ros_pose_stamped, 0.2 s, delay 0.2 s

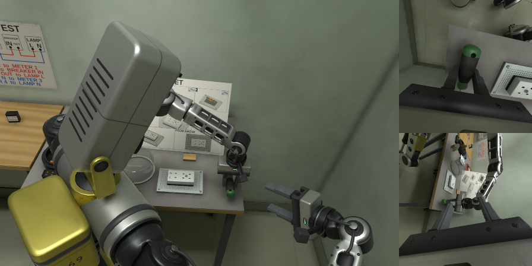R 397 -222 291, -7 92 -37, -3 37 93, 60. L 501 -6 44, 0 0 -100, -75 67 0, 32. Base. Camera -77 -427 925, 50 53 -68, 77 -63 8
right_pose: {position: {x: 0.3965, y: -0.2224, z: 0.2909}, orientation: {x: 0.033, y: -0.828, z: -0.559, w: 0.021}}
right_gripper: {position: 0.0599}
left_pose: {position: {x: 0.5011, y: -0.0062, z: 0.0441}, orientation: {x: -0.409, y: 0.913, z: 0.000, w: 0.001}}
left_gripper: {position: 0.0320}
base: {forward: 0.0000, left: 0.0000, turn_left: 0.000}

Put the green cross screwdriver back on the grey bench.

right_pose: {position: {x: 0.3965, y: -0.2224, z: 0.2908}, orientation: {x: 0.033, y: -0.828, z: -0.559, w: 0.021}}
left_pose: {position: {x: 0.5013, y: -0.0059, z: 0.0350}, orientation: {x: -0.410, y: 0.912, z: -0.001, w: 0.001}}
left_gripper: {position: 0.0002}
